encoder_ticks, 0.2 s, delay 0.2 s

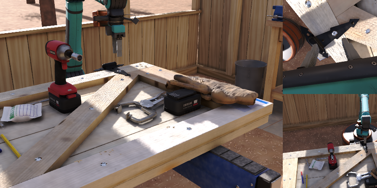R joints 10 15 81 0 84 99, 800 -129 965, 0 0 -100, 94 -33 0, 59. Camera 1966 -898 1292, -74 57 -35, 61 79 -2
2161,2217,2969,2049,3003,3178,59

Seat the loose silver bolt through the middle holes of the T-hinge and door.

2162,2195,2949,2049,3047,3177,66
